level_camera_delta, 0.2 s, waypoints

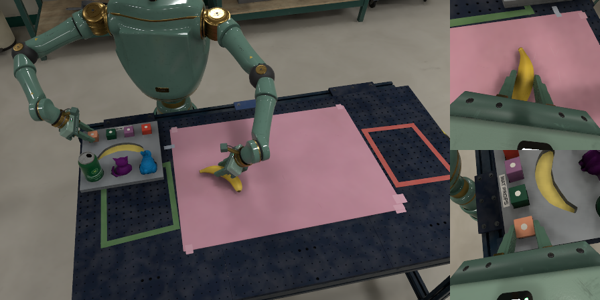R -537 1134 1015, 60 79 11, 19 0 -98, 35. L -28 1138 849, -61 76 21, 32 0 95, 35. Base. Camera 1170, -1 77 64, 100 1 0

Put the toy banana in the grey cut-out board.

R500500500499500500514 L500500500500501499486 B500500500
